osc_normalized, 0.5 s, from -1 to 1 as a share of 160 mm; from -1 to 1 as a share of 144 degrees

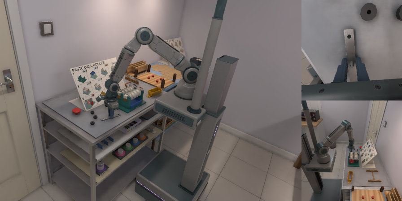R 388 378 24, 0 0 -100, 95 -30 0, 17. Base. Camera -427 1211 804, 47 -74 -48, -80 -58 12

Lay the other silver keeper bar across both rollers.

[-0.001, -0.002, 0.182, 0.000, 0.000, 0.000, 0.99, 0.000, 0.000, 0.000]
